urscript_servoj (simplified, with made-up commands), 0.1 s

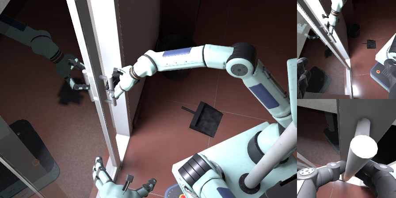R joints -52 55 -10 77 5 27 56, 591 369 1076, 32 57 -76, 88 -48 2, 4, tips 0 -9 173, 15 8 177, -15 27 179. L joints 13 -51 -37 104 -33 114 -44, 115 485 1318, 66 -34 -67, -62 -75 -23, 152, tips 0 92 177, 15 -91 178, -15 -91 178. Torso joints 532. Camera -207 554 2275, 48 -23 -85, -43 -90 0
right: servoj([-0.9092, 0.9640, -0.1705, 1.3517, 0.0846, 0.4728, 0.9811])
right: rq_move(248)
right: set_thumb([0.000, -0.009, 0.173])
right: set_index([0.015, 0.008, 0.177])
right: set_middle([-0.015, 0.027, 0.179])
left: servoj([0.2212, -0.8978, -0.6391, 1.8183, -0.5843, 1.9907, -0.7687])
left: rq_move(0)
left: set_thumb([0.000, 0.092, 0.177])
left: set_index([0.015, -0.091, 0.178])
left: set_middle([-0.015, -0.091, 0.178])
set_torso([0.532])

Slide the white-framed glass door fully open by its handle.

right: servoj([-1.0086, 0.9793, -0.1770, 1.3738, 0.1104, 0.4326, 1.0472])
right: rq_move(255)
right: set_thumb([0.000, 0.009, 0.161])
right: set_index([0.015, -0.014, 0.166])
right: set_middle([-0.015, -0.007, 0.167])
left: servoj([0.2155, -0.8985, -0.6470, 1.8127, -0.5902, 1.9965, -0.7745])
